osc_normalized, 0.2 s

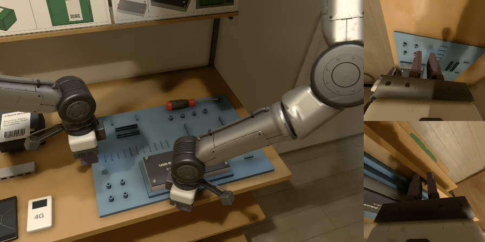R -133 52 18, 0 0 -100, -83 56 0, 15. L -8 258 124, 0 0 -100, 100 1 0, 16. Base. Camera -503 213 688, 67 -25 -69, -31 -95 4

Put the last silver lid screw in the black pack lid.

[0.001, 0.000, -0.028, 0.000, 0.000, 0.000, 0.68, 0.000, 0.000, 0.000, 0.000, 0.000, 0.000, 0.66, 0.000, 0.000, 0.000]
